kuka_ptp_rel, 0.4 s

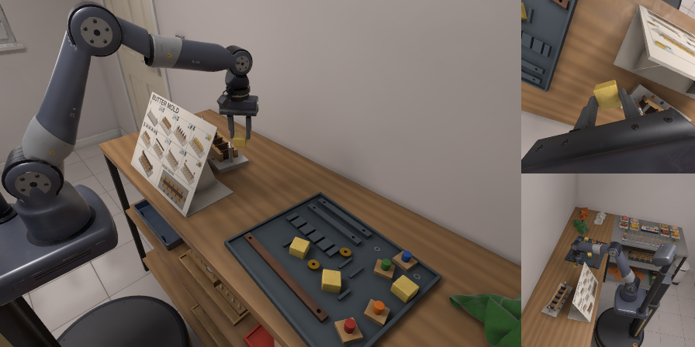R joints 14 41 62 0 77 -54, 583 -129 218, 0 0 -100, -64 77 0, 41. Torso joints 575. Base. Camera 70 -800 649, 55 61 -57, 74 -67 0

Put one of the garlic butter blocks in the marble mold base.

PTP_REL {A1 -11.82, A2 2.35, A3 -5.10, A4 0.16, A5 2.67, A6 -0.47}
GRIP(38.6)
